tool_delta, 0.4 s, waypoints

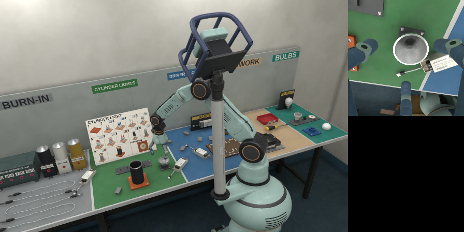R -130 971 1259, 0 100 0, 100 0 3, 88, tips 0 -52 147, 45 26 146, -45 26 146. Base. Camera 1082, -3 49 87, 100 5 0

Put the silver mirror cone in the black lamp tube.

R502513524500501501501t500500500i499499500m500500500 B500500500
